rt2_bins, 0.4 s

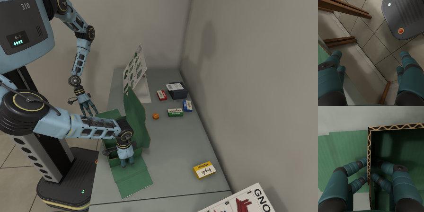R 494 -127 815, 0 -2 -100, -57 82 -2, 0, tips 18 -10 129, 19 6 128, -19 8 128, -19 -7 128. L 151 175 768, 44 -30 -85, -72 44 -53, 112, tips 18 66 131, 19 -66 131, -19 -65 131, -19 66 131. Base. Camera 662 -506 1524, -7 75 -66, 98 17 8

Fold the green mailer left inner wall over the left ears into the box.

0 128 128 128 128 128 128 255 128 128 128 128 128 128 128 128 128 128 128 128 144 109 139 127 126 122 15 128 124 129 128 133 129 128 133 129 128 124 129 128 128 128
